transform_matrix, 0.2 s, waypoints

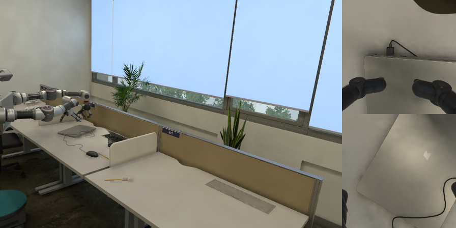R 567 270 137, 5 42 -91, 99 -11 0, 126, tips 0 -76 145, 23 102 129, 0 74 147, -23 102 129. L 721 468 112, -2 8 -100, 74 -66 -7, 28, tips 0 24 129, 23 -103 129, 0 -22 131, -23 -103 129. Base. Camera 667 -2303 861, 33 92 -24, 95 -32 7
right matrix: 0.101 0.994 0.047 0.567 0.901 -0.111 0.418 0.270 0.421 0.000 -0.907 0.137; gripper: 0.126; thumb: 0.000 -0.076 0.145; index: 0.023 0.102 0.129; middle: 0.000 0.074 0.147; ring: -0.023 0.102 0.129
left matrix: 0.667 0.745 -0.018 0.721 0.743 -0.663 0.084 0.468 0.051 -0.070 -0.996 0.112; gripper: 0.028; thumb: 0.000 0.024 0.129; index: 0.023 -0.103 0.129; middle: 0.000 -0.022 0.131; ring: -0.023 -0.103 0.129
base: 0.000 0.000 0.000

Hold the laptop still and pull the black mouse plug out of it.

right matrix: 0.103 0.994 0.047 0.567 0.902 -0.114 0.417 0.270 0.420 -0.001 -0.908 0.115; middle: 0.000 0.074 0.146
left matrix: 0.667 0.745 -0.017 0.721 0.743 -0.663 0.084 0.468 0.051 -0.069 -0.996 0.089
